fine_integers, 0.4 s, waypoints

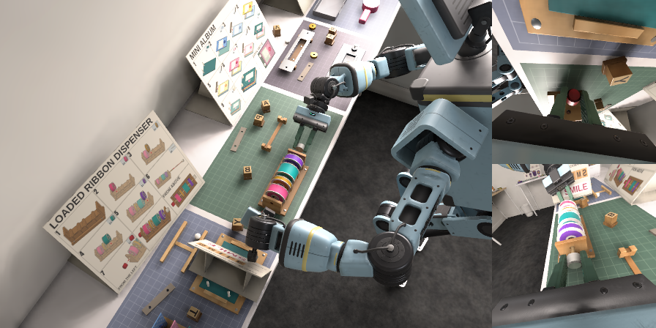R 443 281 53, -14 89 -44, 99 15 0, 24. L 408 554 37, 29 -53 -80, 96 12 26, 25. Base. Camera 104 1071 1235, 32 -45 -84, -83 -56 -1
44337,28121,5270,-14011,-16280,-8654,2446,40839,55360,3699,17409,18188,-2550,2454,0,0,0

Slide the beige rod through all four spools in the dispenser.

44276,27800,5287,-14135,-16314,-8583,0,40826,55441,3671,17401,18182,-2558,0,-5,43,9
